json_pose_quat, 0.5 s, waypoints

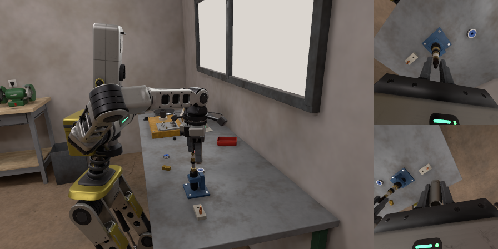R 438 -199 288, 0 0 -100, 0 -100 0, 24. L 393 39 217, 0 0 -100, 56 83 0, 20. Base. Camera 504 -1006 662, -12 95 -30, 99 11 -5
{"right": {"position": [0.438, -0.199, 0.288], "rotation": [0.001, 1.000, 0.000, -0.001], "gripper": 0.024}, "left": {"position": [0.393, 0.039, 0.217], "rotation": [0.001, 0.291, 0.957, -0.002], "gripper": 0.020}, "base": [0.000, 0.000, 0.000]}

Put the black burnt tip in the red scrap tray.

{"right": {"gripper": 0.000}, "left": {"position": [0.392, 0.039, 0.217], "rotation": [0.001, 0.407, 0.913, -0.001], "gripper": 0.000}}
